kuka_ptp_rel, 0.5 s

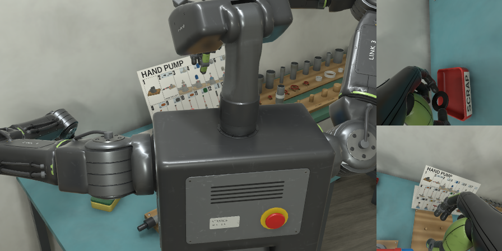R joints 137 23 -102 106 102 -72 80, 416 10 424, -7 11 -99, 99 11 -5, 42, tips 15 18 124, 24 75 126, 7 75 125, -10 40 66, -21 40 59. L joints 69 59 -89 85 48 -49 13, 558 418 50, 1 47 -88, -92 34 17, 19, tips 17 -23 107, 17 -69 108, 6 -44 64, -10 -42 56, -22 -42 51. Torso joints 450. Base. Camera -626 161 902, 84 -10 -53, -12 -99 0

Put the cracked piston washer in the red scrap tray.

R: PTP_REL {A1 -0.06, A2 0.01, A3 -0.09, A4 0.19, A5 -0.14, A6 0.13, A7 0.18}
R: GRIP(42.6)
L: PTP_REL {A1 -2.02, A2 -2.00, A3 -2.31, A4 -3.21, A5 -2.39, A6 3.83, A7 2.67}
L: GRIP(4.0)
SET_torso({t1 1.3})
